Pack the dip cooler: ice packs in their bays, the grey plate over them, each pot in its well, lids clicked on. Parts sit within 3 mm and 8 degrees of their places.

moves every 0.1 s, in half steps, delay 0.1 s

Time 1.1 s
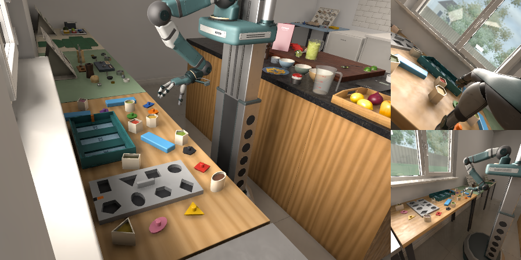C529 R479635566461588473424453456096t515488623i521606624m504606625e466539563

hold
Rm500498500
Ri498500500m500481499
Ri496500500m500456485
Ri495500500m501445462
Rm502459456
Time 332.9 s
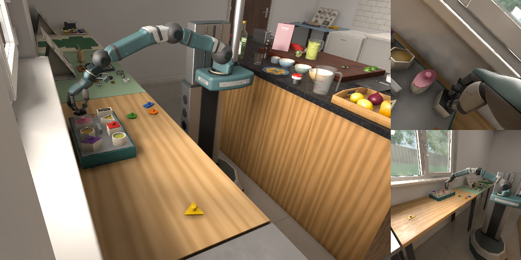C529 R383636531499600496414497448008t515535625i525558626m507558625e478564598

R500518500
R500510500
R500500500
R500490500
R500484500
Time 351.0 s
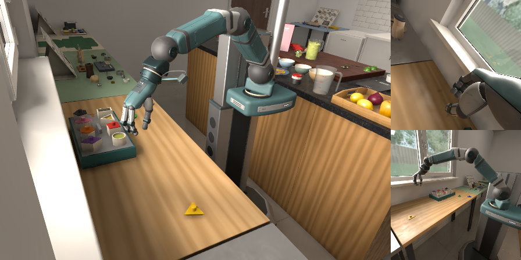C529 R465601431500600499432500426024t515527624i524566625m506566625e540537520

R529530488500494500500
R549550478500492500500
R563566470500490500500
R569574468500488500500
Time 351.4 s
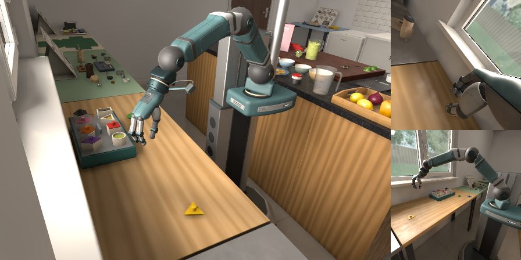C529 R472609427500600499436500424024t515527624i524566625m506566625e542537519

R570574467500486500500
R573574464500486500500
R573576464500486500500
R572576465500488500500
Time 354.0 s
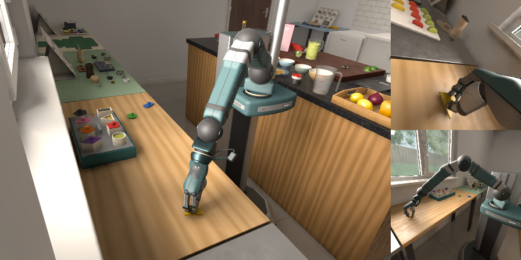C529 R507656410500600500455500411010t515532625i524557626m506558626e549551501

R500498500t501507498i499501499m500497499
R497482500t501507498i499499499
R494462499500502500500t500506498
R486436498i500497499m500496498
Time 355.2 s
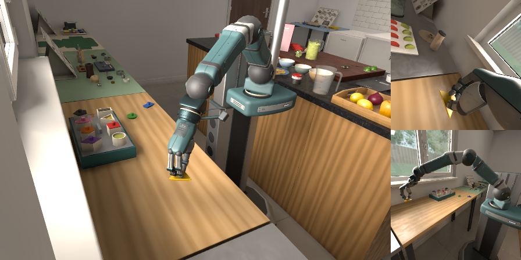C529 R495619408500600500450500413008t516534624i524558625m507557626e549542508

R465416494500504500500
R474434495500504500500
R482458496t500508498
R492480499
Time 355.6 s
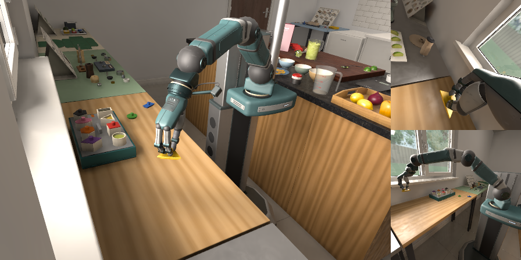C529 R488601406500600500447500415008t516534624i524558625m506557625e547543508

hold
hold
Rt499507498
hold
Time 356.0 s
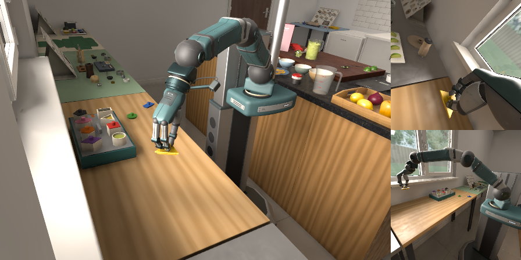C529 R487599406500600500447500415008t516535624i524558625m506557625e546544508

B496500500
B490500500
B482500501
B475500501
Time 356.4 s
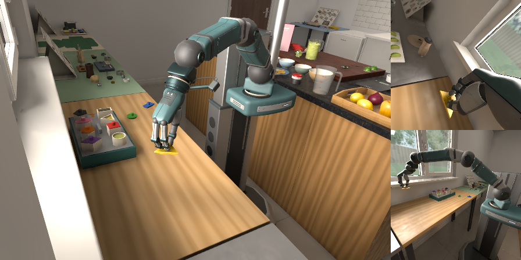C529 R486599408500600500447500415008t515535624i524558625m506557625e545544510

B468500501
B462500501
B456500501
B450500501
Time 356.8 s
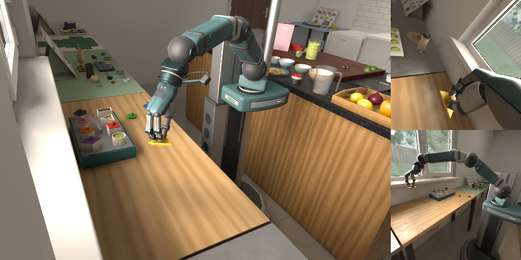C529 R481599419500600500447500415008t515535624i524558625m506557625e540544521

B444500502
B439500502
B436500502
B433500502
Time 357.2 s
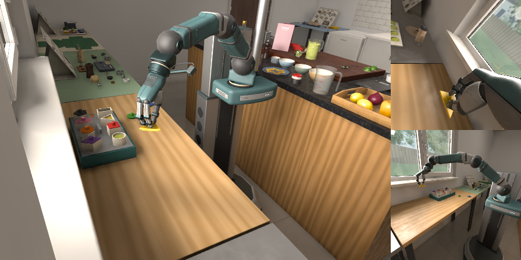C529 R471599440500600500448500415008t515535624i524558625m506557625e529544542

B430500502
B429500502
B428500502
B427500502
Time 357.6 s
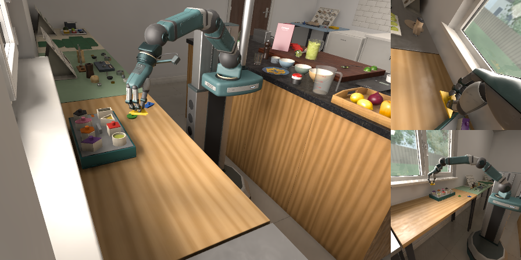C529 R458599466500600500448500415008t515535624i524558625m506557625e516544568

B427500502
B428500502
B431500502
B434500502
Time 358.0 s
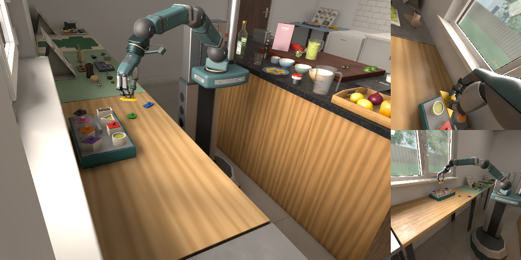C529 R445599494500600500448500414008t515535624i524558625m506557625e502544596

B437500502
B441500502
B445500502
B451500501
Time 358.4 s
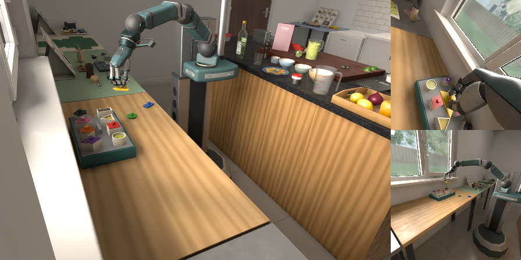C529 R433599517500600500449500414008t515535624i524558625m506557625e490544620

B457500501
B463500501
B469500501
B476500500
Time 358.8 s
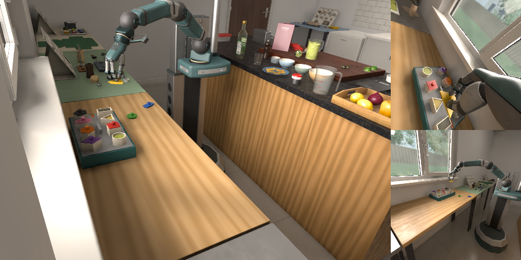C529 R425599534500600500449500414008t515535624i524558625m506557625e481544637

B483500500
B491500500
B497500497
B500500484
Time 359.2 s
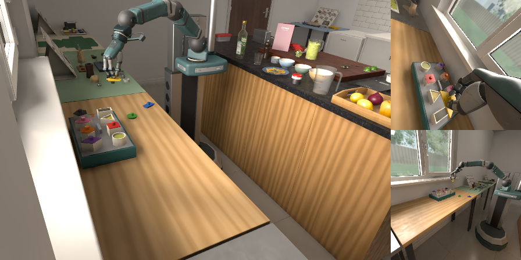C529 R421599541500600500449500414008t515535624i524558625m506557625e478544644

B500500467
R495498504 B500500450
B499500440
R498500501 B499500434
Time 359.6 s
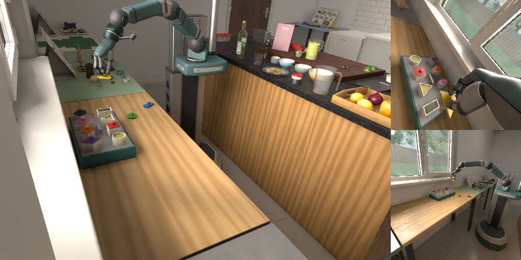C529 R406599549500600500442500418008t515535624i524558625m506557625e471544647

B499500434
B500500440
B500500451
B499500466
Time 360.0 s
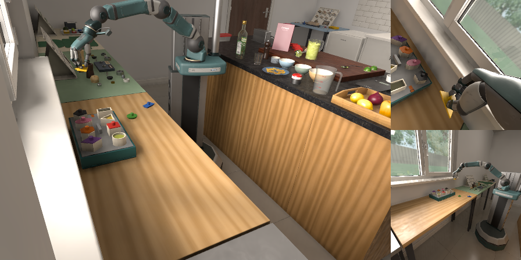C529 R376599571500600500428500431008t515535624i524558625m506557625e459544655

R502498499 B499500484
R503498498
hold
hold
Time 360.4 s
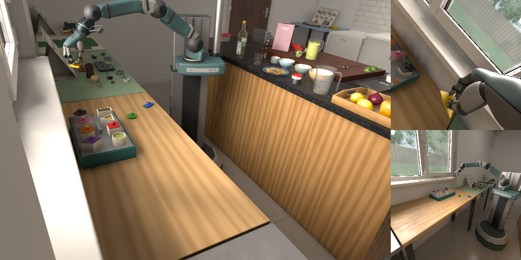C529 R367598579500600500423500436008t515535624i524558625m506557625e455544658

hold
hold
R500500500
hold
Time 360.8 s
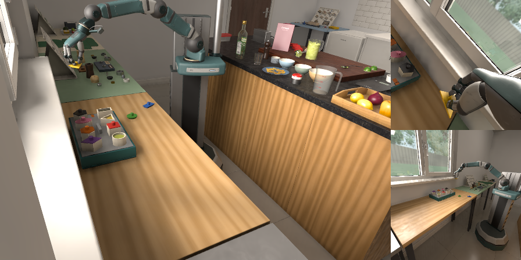C529 R368599579500600500424500436008t515535624i524558625m506557625e455544658

hold
R513508485500498500500
R530518467500494500500
R549532445500488500500
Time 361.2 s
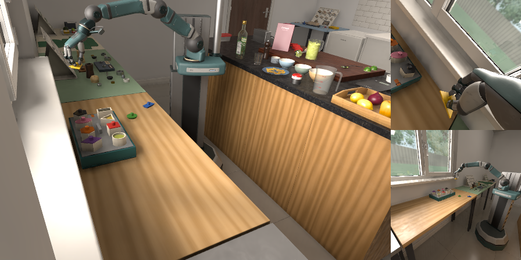C529 R369600577500600500424500435008t515535624i524558625m506557625e455544657

R562540430498486501500
R570544424498486501500
R572544423498484501500
R572546420500484500500
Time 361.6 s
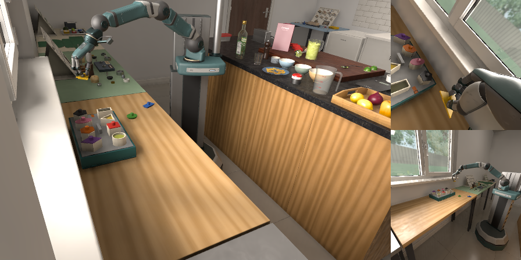C529 R382608562499600499431499427008t515535624i524558625m506557625e459546652

R572546420499486498500
R572544420497486500500
R572544420498486501500
R572544420498486501500
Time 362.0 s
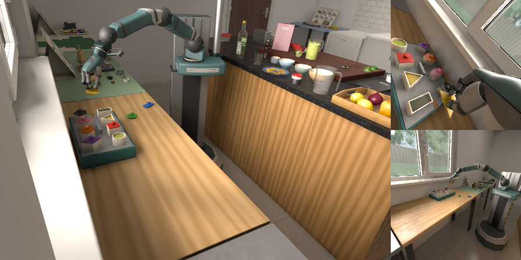C529 R397618545500600499440499420008t515535624i524558625m506557625e463552643

R571546421498486501500
R567544429498488501500
R558542438497490500500
R542538456498492501500
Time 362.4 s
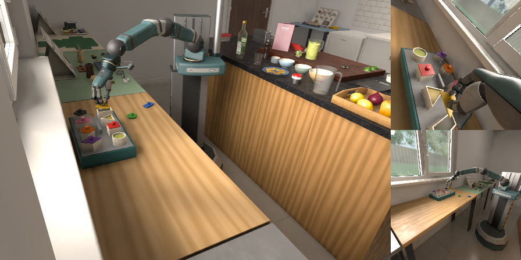C529 R411628529500600498448498414008t515535624i524558625m506557625e467563634

R527534472
R513518485500498500500
hold
R502500499
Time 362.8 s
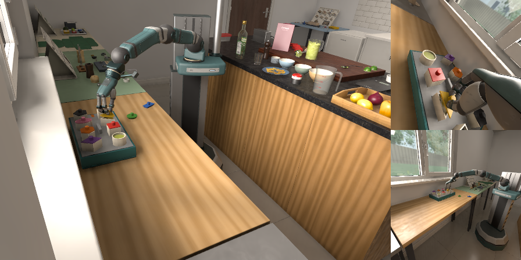C529 R415633524500600498451498413008t515535624i524558625m506557625e468571630

R501500502
hold
hold
hold
R500504500500504497500
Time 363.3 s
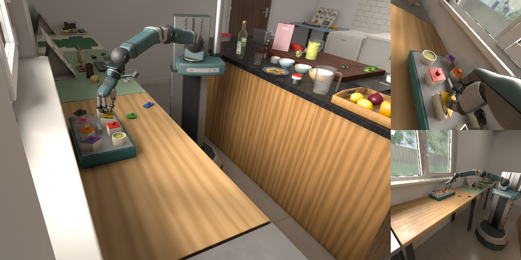C529 R416633524500600498451498413008t515535624i524558625m506557625e468571630

R498510501501506494500
R498514501
R500518500
R500520500
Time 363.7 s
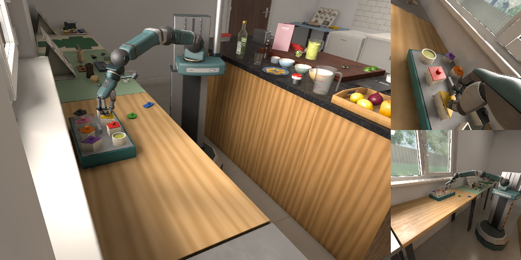C529 R415635524502600498449499414008t515535624i524558625m506557625e468573629

R500520500
R500520500
hold
hold
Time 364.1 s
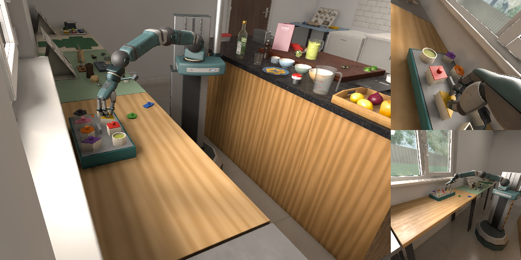C529 R416636524502600497449499414008t515535624i524558625m506557625e468574629

R500516500
R500508500
R500498500
R500488500
R500482500
R500484500
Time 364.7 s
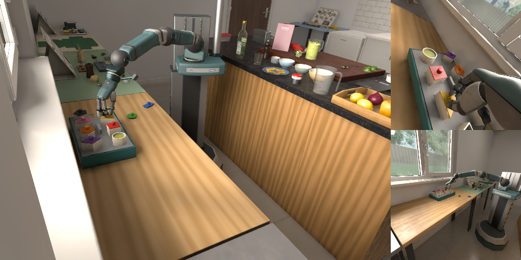C529 R416636524502600498449500414008t515535624i524558625m506557625e468573629

R500492500
hold
hold
R500508500
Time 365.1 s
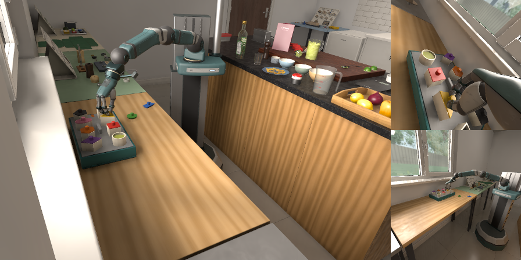C529 R415634524502600498449499414008t515535624i524558625m506558625e468573629

R500516500t499505499m500497499
R500514500t500502500i500499500m500499500
Rt500499500i500501500m500501500
Rt500497500i500503500m500503500
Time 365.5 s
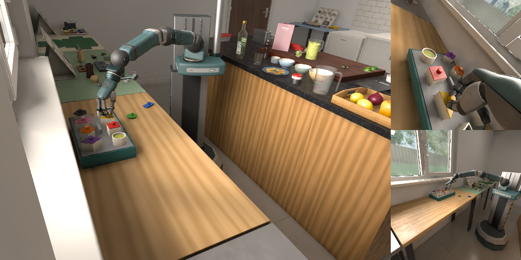C529 R415636524502600498449499414009t515534625i524558625m506558625e468574629

Rt500496500i500505500m500505500
hold
Rm500504500
hold
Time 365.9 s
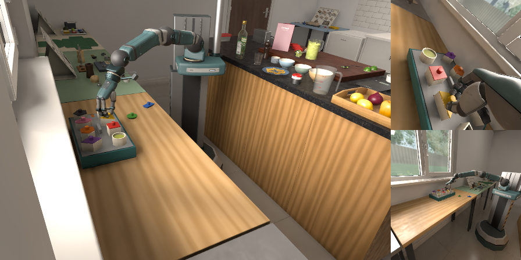C529 R415636524502600498449499414017t515530625i524563625m506562626e468574629

hold
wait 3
R500496500
R500480500
R501462504
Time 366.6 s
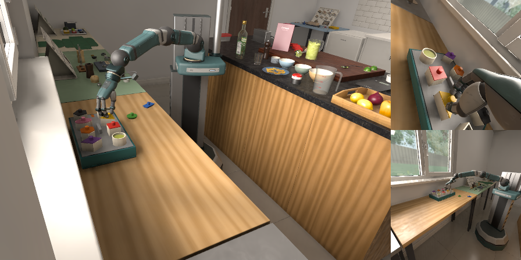C529 R415636524502600498449500414019t515530625i524564625m506565626e468574629

R509452526
R519456551t500497500i500503500m500502500
R530478575
R536506591i500502500
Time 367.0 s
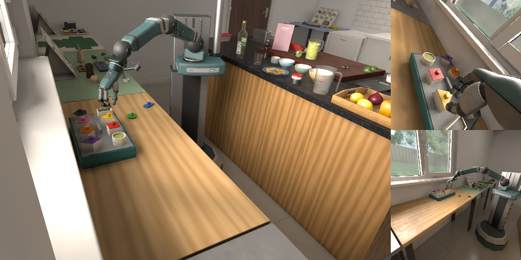C529 R418627531502600498449499414022t515529625i524565625m506566626e470560634

R538524597503500500500
R537528598
R537530595
R536530593503502500500
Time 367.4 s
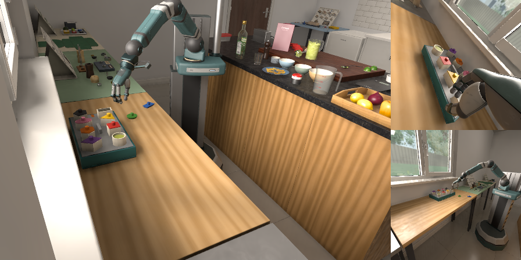C529 R426631551501600498449498414024t515527625i524566625m506566626e476539646

R536530593
R535528596
R534528595504502499500
R536528593
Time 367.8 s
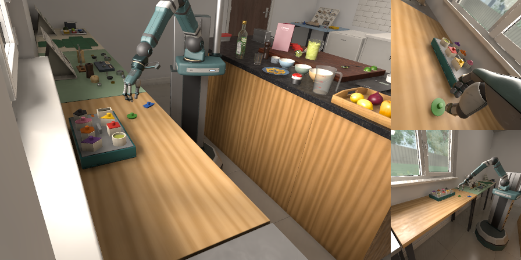C529 R435637572500600498448499415024t515527625i524566625m506567626e480529656

R536528593503502500500
R536528593
R535530592502502499500
R531534584502504499500
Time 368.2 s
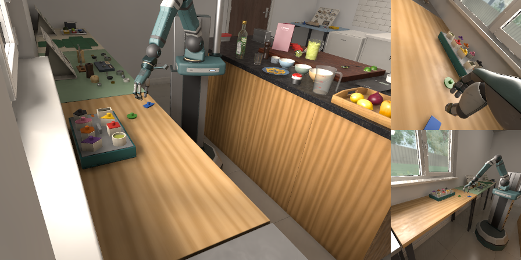C529 R443643592500600499447499416024t515527625i524566625m506567626e484522664

R522532561
R512528536
R505518516
hold
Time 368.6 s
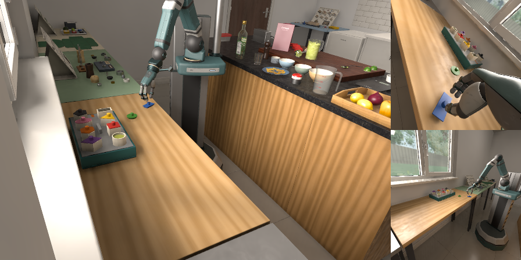C529 R447649603500600500445500417024t515527625i524566625m506567626e485521667

hold
hold
hold
R500512500500500500500
R500526503t500506500i500495500m500494500
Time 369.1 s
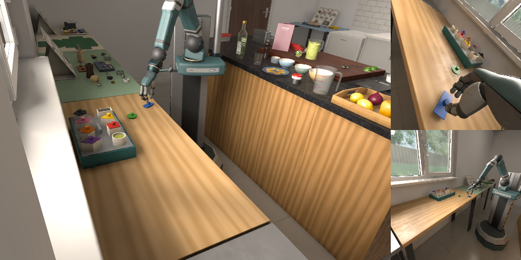C529 R447650603500600500445500416024t515527625i524566625m506567626e484521667

R498530501
R500528500t500506500i500495500m500494500
R500516500t500505500i500494500m500494500
Rt500505500i500495500m500494500
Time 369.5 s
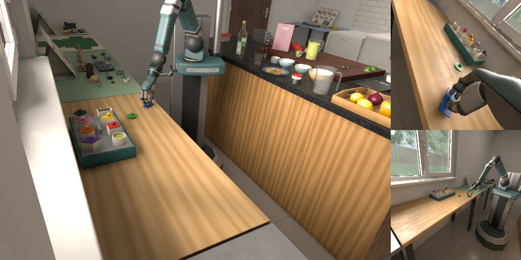C529 R447656604500600500445500417012t515533625i524561626m506560626e482524663

R500500500t500501500i500494500m500494500
Rt501504499i499498499m500498499
Rt501509497i499497499m500498498
Rt501511496i499498498
